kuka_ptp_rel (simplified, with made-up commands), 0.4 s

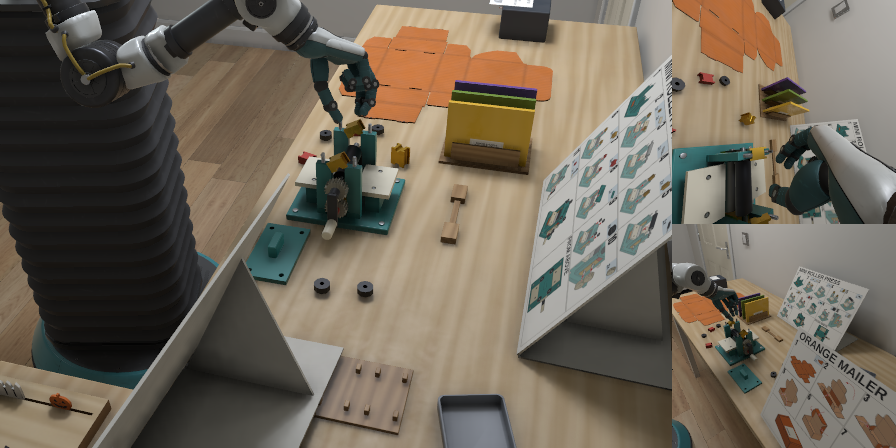R joints 18 16 106 16 -79 -35, 534 -332 162, 21 -37 -90, 86 51 -1, 28, tips 15 26 125, 23 69 126, 6 69 126, -10 40 66, -21 39 59. Torso joints 428. Base. Camera 521 -1348 720, -1 79 -61, 100 0 -1

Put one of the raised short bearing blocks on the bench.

PTP_REL {A1 0.04, A2 8.17, A3 -0.51, A4 25.46, A5 0.73, A6 -24.00}
GRIP(28.6)
